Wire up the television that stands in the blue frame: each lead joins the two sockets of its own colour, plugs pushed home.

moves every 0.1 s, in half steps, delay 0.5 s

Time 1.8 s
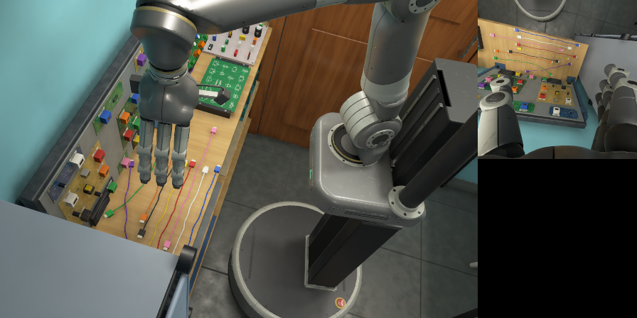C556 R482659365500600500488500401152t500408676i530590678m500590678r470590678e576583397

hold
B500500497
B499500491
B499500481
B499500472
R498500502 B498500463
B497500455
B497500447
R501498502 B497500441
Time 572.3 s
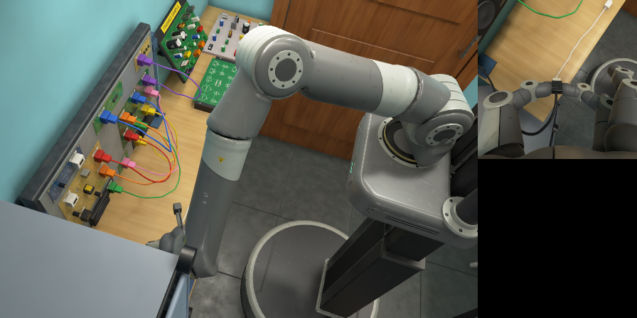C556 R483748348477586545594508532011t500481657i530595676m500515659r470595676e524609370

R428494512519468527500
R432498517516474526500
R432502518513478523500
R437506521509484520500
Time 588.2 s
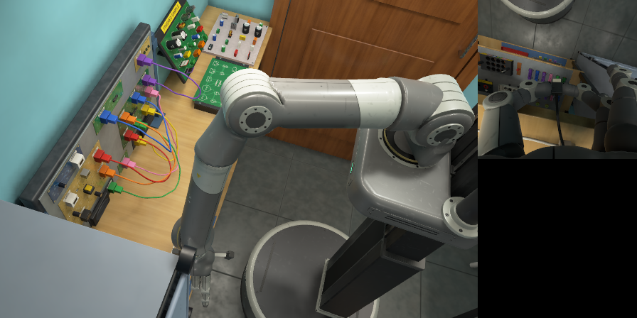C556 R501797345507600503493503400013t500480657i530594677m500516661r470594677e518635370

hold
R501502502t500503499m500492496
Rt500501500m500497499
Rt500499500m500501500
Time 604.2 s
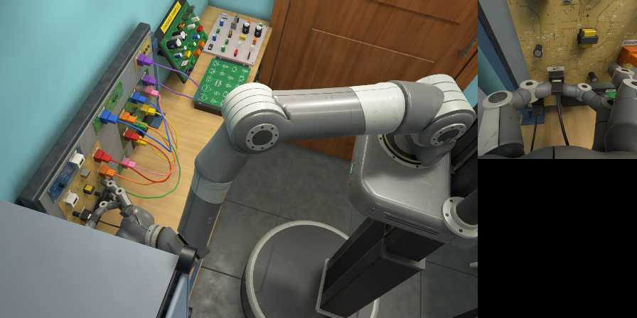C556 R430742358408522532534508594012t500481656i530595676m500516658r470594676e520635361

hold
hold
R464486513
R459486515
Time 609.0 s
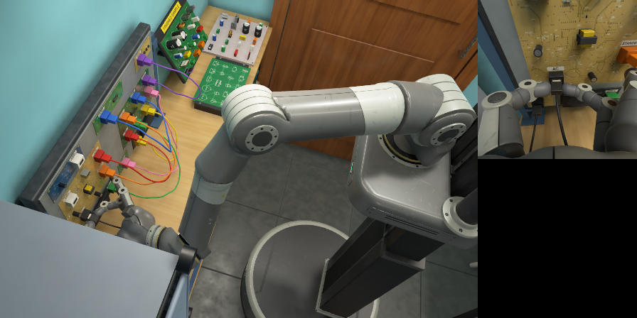C556 R430742358407520532534508594015t500478658i530616664m500517660r470617663e520635361

hold
Rr500498501
Rm500497499r500499501
Rt500502499i500497502r500496503
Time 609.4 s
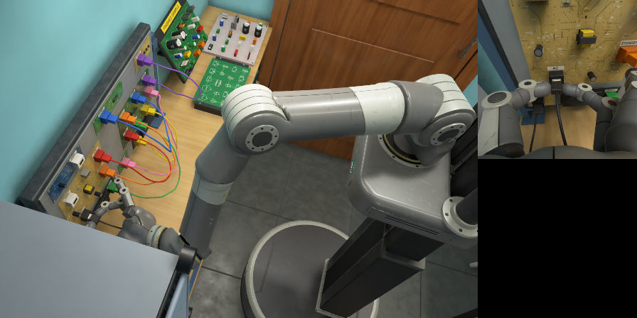C556 R431741358407520532534508594015t500478658i530617663m500517660r470619662e520635361

R503498501i500495504m500496499r500495504
R506498500499500498500i500494505r500493505
R513500495499500496500i500494504r500494505
R521500492498500494500m500496498r500495504
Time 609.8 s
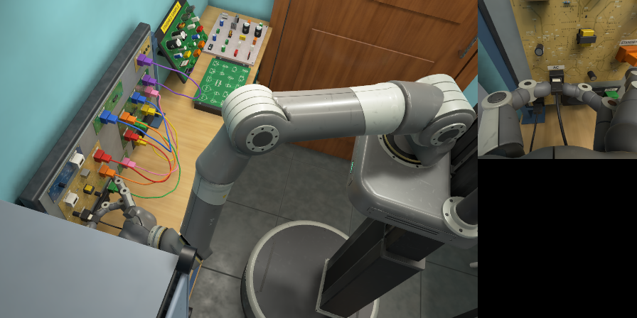C556 R431742358407520532534508594015t500478658i530617663m500517660r470619662e520635361

R526498490497500492500
R530498489497502491500i500498501r500499500
R531500486493504488500
R534498483489508483500
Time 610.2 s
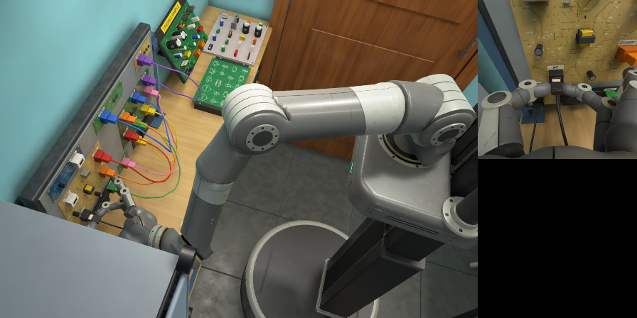C556 R432741358407521532534508594014t500479657i530614665m500516660r470615665e520634361

R541496483485512478500r500498501
R546496481484516474500t500503499
R548496480483518472500i500497502m500495498r500496502
R553498481481520473500t500504498i500495503m500494497r500494503
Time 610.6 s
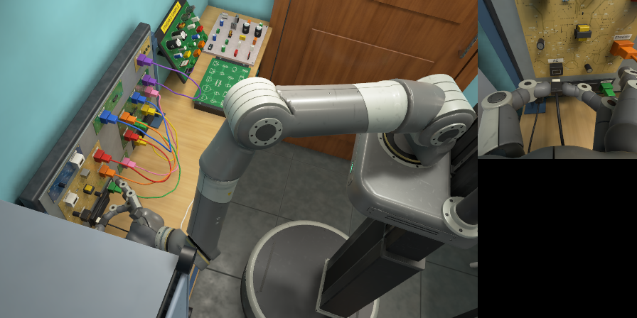C556 R438742356409527532535508593014t500479657i530609669m500516660r470609669e521630361

R557500486481524473500i500492504r500492504e507464519
R565504491481530473500t500505498i500492504m500493497
R571506495481534471500t500505498i500493504m500492496r500494503
R574508499479538472500i500495503r500495503
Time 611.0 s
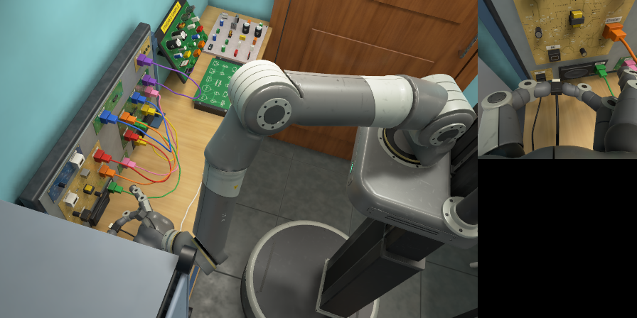C556 R447741352418544535544511589014t500479657i530608669m500516660r470608669e522620362

R575512500478544474500
R568516501480548480500i500498501r500497502e497498522
R560518501482550485500
R554526502483554487500
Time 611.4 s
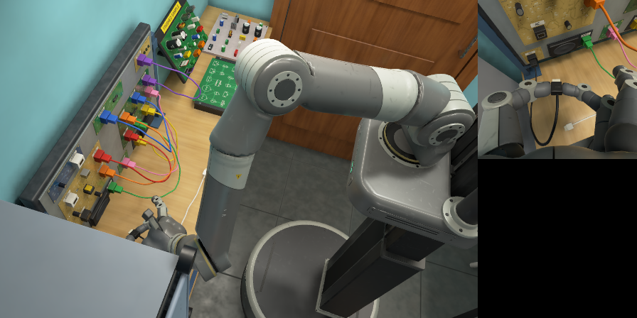C556 R460742348436565541562512577013t500479657i530600673m500516660r470601673e524611365

R550532503482558492500
R546540504483560495500
R544544503486562497500e487532517
R539546503486564497500
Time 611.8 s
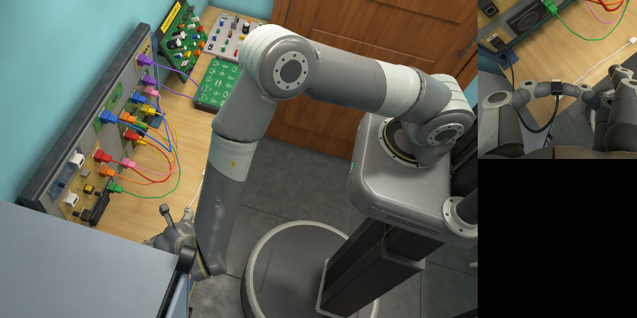C556 R477745348463581545585510552013t500479657i530596676m500516660r470596676e525608369

R532544501485564499500
R523542500486564503500
R520540497489564504500
R514538497489568506500
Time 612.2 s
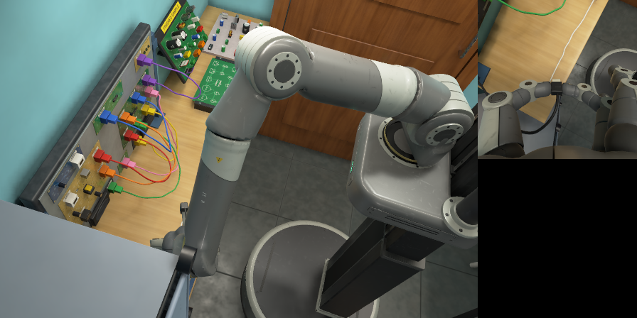C556 R489752348488589544599509510013t500479657i530596676m500516660r470595676e523611371

R511538496490572508500e494524524
R509538495493572509500
R509538495493570509500
R507538495495564508500
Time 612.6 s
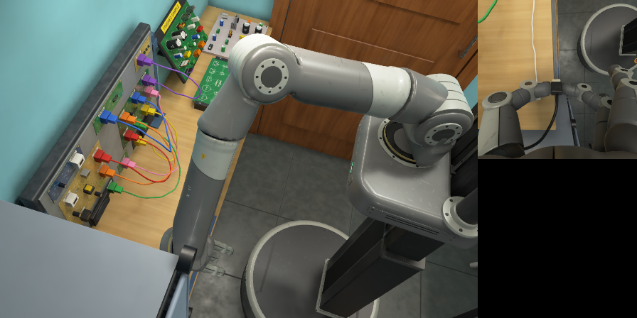C556 R497762348508593535591507460013t500479657i530596676m500516660r470595676e521618375

R506538498495558510500
R504542499496546512500
R500544500498534513500
R498548501502526516500
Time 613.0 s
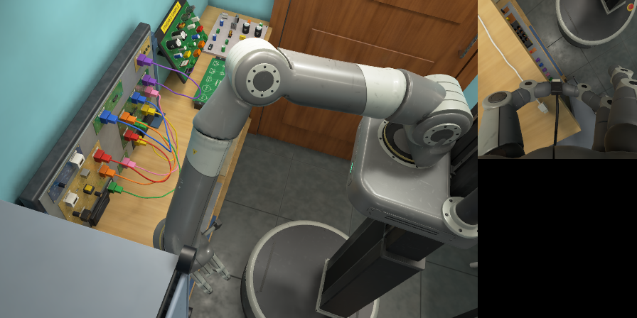C556 R500771347518596521556508417013t500479657i530596676m500516660r470595676e520623378

R496550501504520518500
R496546501505512513500
R497542503502506510500
R495540504500504506500
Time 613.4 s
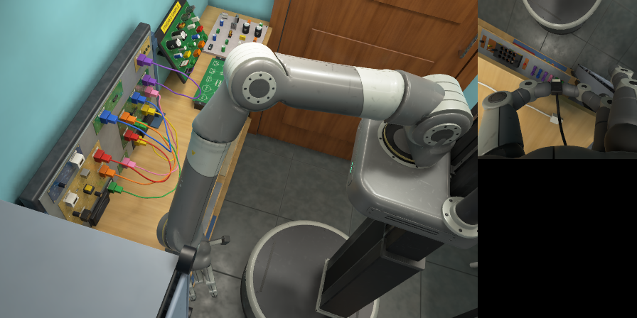C556 R501780346517598510513508401013t500479657i530596676m500516660r470595676e519626378

R496538501499502504500
R497530499499500504500t500503499i500499500m500495497
R500520500501500504500t500502499i500500499m500495498r500501500
R500510500i500505498m500496498r500505498
